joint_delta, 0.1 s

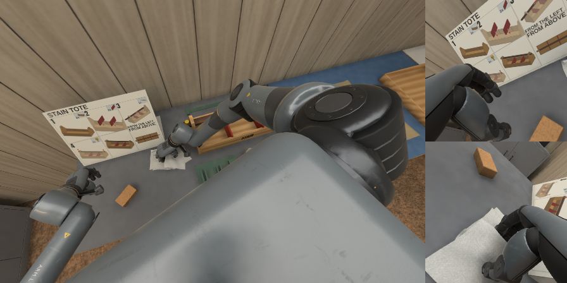R joints 47 26 -110 54 2 8 59, 483 -39 17, 2 -3 -100, 34 94 -2, 38, tips 17 19 123, 26 73 124, 6 74 124, -13 40 67. L joints -1 56 -43 116 6 -49 59, 465 233 197, 0 -1 -100, -100 7 0, 46, tips 17 -16 123, 26 -78 125, 6 -78 124, -13 -40 66. Torso joints 914. Base. Head -36 64. Camera 99 -36 848, 35 -26 -90, -58 -81 0

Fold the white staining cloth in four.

R501492492489503502503538t500480500i503524500m500521500r500500500 L502500500498503500499501t500500500i500499500m500500500r500500499 B500500500
